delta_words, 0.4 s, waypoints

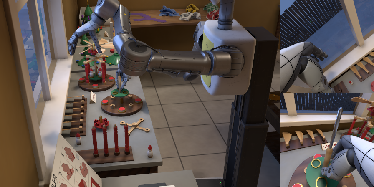R -135 880 1765, -23 91 -34, -82 1 57, 3, tips 16 36 134, 17 61 136, 7 49 68, -11 46 60. L -251 525 1422, 0 100 0, 100 0 3, 104, tips 9 10 133, 25 -112 135, 6 -113 135, -11 -113 131. Base. Camera 1015, -1 47 89, 100 2 0

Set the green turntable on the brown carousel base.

R right 6 down 11 away 11 cw 1 close 3t501512496i502488496m500499500r500499501 L left 1 tipaway 0 B500500500
